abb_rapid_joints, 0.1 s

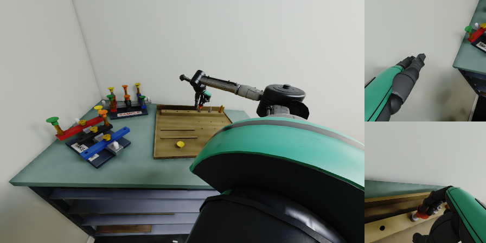R joints 67 96 -64 86 53 -80 88, 382 -709 960, 2 -7 -100, -3 -100 7, 41, tips 15 18 124, 24 74 124, 6 74 124, -10 40 66, -22 39 60. L joints 121 51 -69 125 89 -104 72, 389 131 1189, 0 0 -100, -100 0 0, 29, tips 55 -104 74, 27 -143 97, 4 -154 102, -18 -145 97, -39 -121 88. Torso joints 237. Base. Head -55 31. Camera 107 -67 1306, 42 -70 -58, -81 -57 11
T_ROB_R: MoveAbsJ [66.7,96.3,-64.4,86.4,52.6,-80.2,88.3], vmax, fine, tool0;
T_ROB_R: g_MoveTo 40.5;
T_ROB_R: Set_thumb [14.9,18.2,124.4];
T_ROB_R: Set_index [23.9,73.5,124.5];
T_ROB_R: Set_middle [6.1,74.0,123.9];
T_ROB_R: Set_ring [-9.6,40.3,66.1];
T_ROB_R: Set_little [-21.6,38.8,59.6];
T_ROB_L: MoveAbsJ [121.0,51.3,-68.6,124.8,88.8,-104.1,71.5], vmax, fine, tool0;
T_ROB_L: g_MoveTo 29.4;
T_ROB_L: Set_thumb [55.3,-104.0,74.0];
T_ROB_L: Set_index [26.9,-143.4,96.9];
T_ROB_L: Set_middle [4.3,-153.5,101.9];
T_ROB_L: Set_ring [-17.6,-145.0,97.2];
T_ROB_L: Set_little [-39.3,-120.8,88.0];
Set_torso [237.4];
Set_base [0.0,0.0,0.0];
Set_head [-55.0,31.5];

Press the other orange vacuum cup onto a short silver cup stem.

T_ROB_R: MoveAbsJ [67.3,95.1,-63.3,84.1,54.8,-82.0,85.1], vmax, fine, tool0;
T_ROB_R: g_MoveTo 44.1;
T_ROB_R: Set_thumb [15.0,18.1,124.4];
T_ROB_R: Set_index [22.9,77.2,126.0];
T_ROB_R: Set_middle [6.1,77.6,127.6];
T_ROB_R: Set_ring [-9.7,40.3,66.2];
T_ROB_R: Set_little [-21.4,38.8,59.7];
T_ROB_L: MoveAbsJ [121.3,50.6,-68.7,124.3,88.8,-104.4,71.6], vmax, fine, tool0;
T_ROB_L: g_MoveTo 29.5;
T_ROB_L: Set_thumb [55.4,-104.0,74.0];
T_ROB_L: Set_index [26.6,-142.7,97.5];
T_ROB_L: Set_middle [4.3,-152.7,102.7];
T_ROB_L: Set_ring [-17.6,-144.7,96.9];
T_ROB_L: Set_little [-40.3,-122.9,84.9];
Set_torso [236.5];
Set_base [-0.1,0.1,0.0];
